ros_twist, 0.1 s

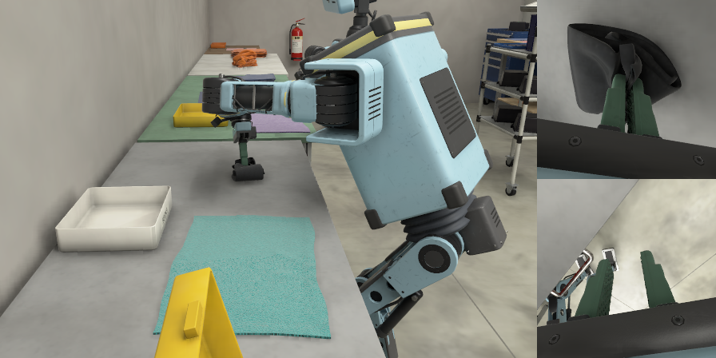R 431 -344 934, 1 0 -100, -1 -100 0, 30. L 479 33 840, -29 31 -91, 63 -65 -42, 5. Base. Camera -416 1259 1330, 52 -79 -34, -84 -55 -1

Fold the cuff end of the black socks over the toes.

right_twist: {linear: {x: 0.000, y: 0.000, z: 0.000}, angular: {x: 0.00, y: 0.00, z: 0.00}}
right_gripper: {position: 0.030}
left_twist: {linear: {x: 0.010, y: -0.003, z: -0.009}, angular: {x: 0.05, y: 0.03, z: 0.03}}
left_gripper: {position: 0.003}
cmd_vel: {linear: {x: 0.000, y: 0.000}, angular: {z: 0.00}}
